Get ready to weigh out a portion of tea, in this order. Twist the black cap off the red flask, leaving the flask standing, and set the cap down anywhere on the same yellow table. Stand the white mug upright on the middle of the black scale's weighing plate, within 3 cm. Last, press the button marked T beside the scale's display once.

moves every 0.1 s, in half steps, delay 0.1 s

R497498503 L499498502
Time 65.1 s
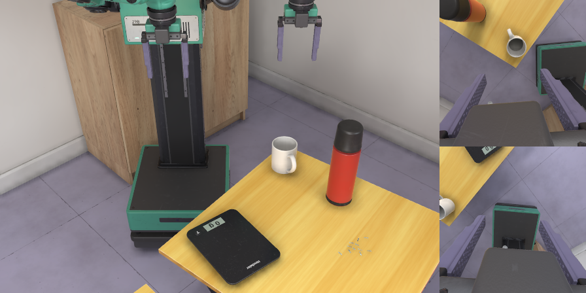C537 R462652523500600500400500501080e402603562 L547654549500600500400500501080e556607622

L503496500498508499500
L507492495498520499500
L516484487498540496500
L527476476497560495500e499496482
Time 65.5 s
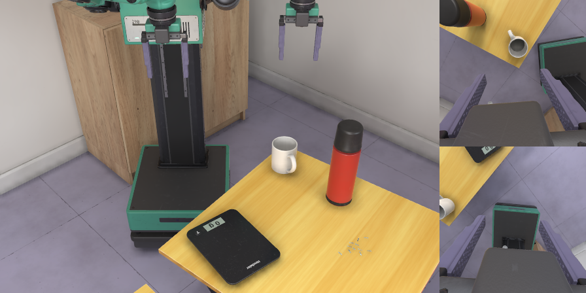C537 R462651523500600500400500501080e402603562 L549652547501600499402501518080e557609620

L534472471496576492500e496488479
L533470468495582491500e499496476
L535470466496584489500e498498473
L538470466497584488500e494490475
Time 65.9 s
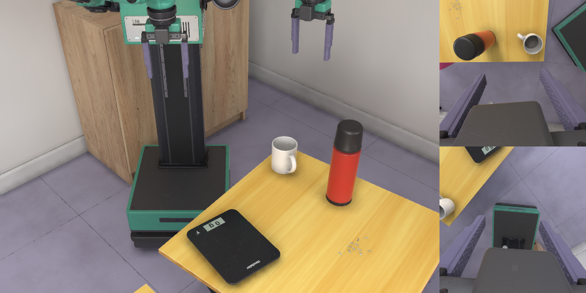C537 R462651523500600500400500501080e402603562 L557646540505600495429508570080e557607615

L538468466497584488500e492484478
L536468468498586486500e489482478
L536468468500586484500
L536468468500584484500
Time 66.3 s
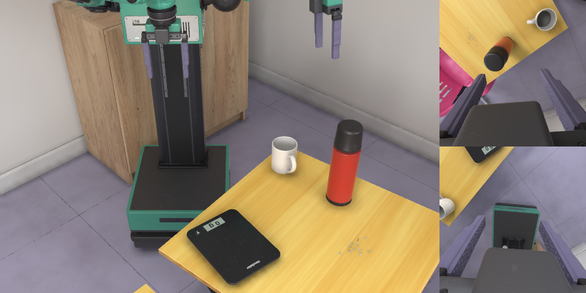C537 R462652523500600500400500501080e402603562 L565640532510599489487512598080e554603609

R499498502 L536468468499584482500
L538468466501584480500
L536468468503582480500
L532472469503578480500
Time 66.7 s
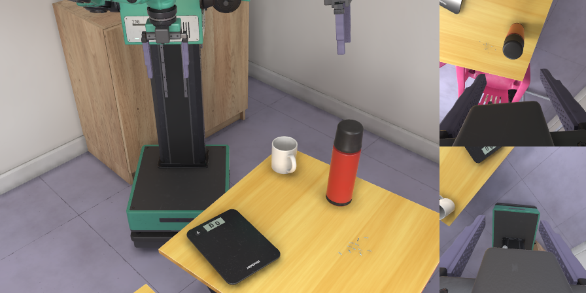C537 R462651523500600500400500501080e402603562 L574633524514598484549507587080e551600603

L526476474503564484500
L518482484502544488500
L509488492501524493500
hold
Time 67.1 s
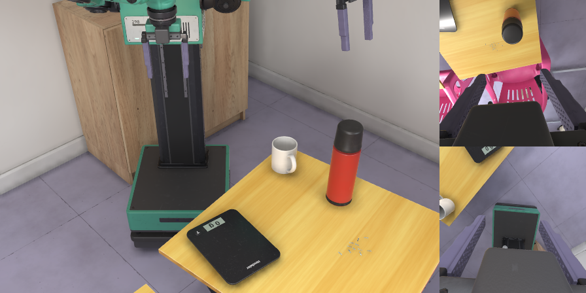C537 R462651523500600500400500501080e402603562 L579630520516597480577500564080e549598599

hold
hold
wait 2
L496496505
L495496506
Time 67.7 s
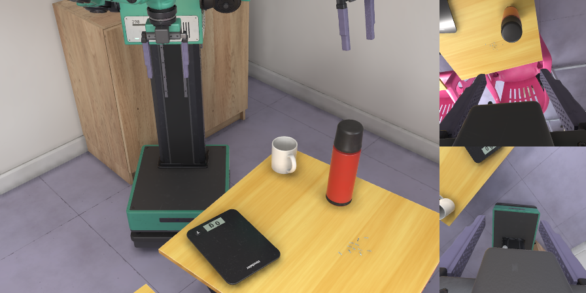C537 R462651523500600500400500501080e402603562 L578630520516597480577500564080e549598599

hold
hold
hold
R497502503 L499500502
R497510503e501512498 L497508503e498508499
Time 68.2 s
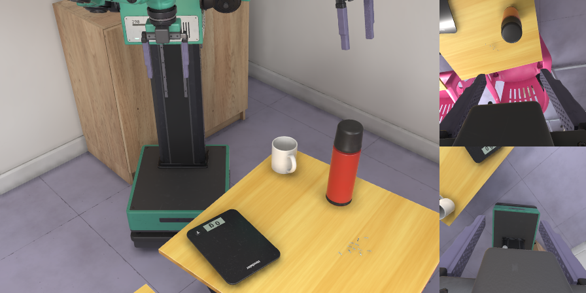C537 R462652523500600500400500501080e402603562 L578630520516597480577500564080e549598599

R497520500e503524500 L497520503e498520499
R499530502e503534500 L497530503e497532497
R499538502e503540500 L499538502e500540497
R497546503e500544497 L499546502e503544500
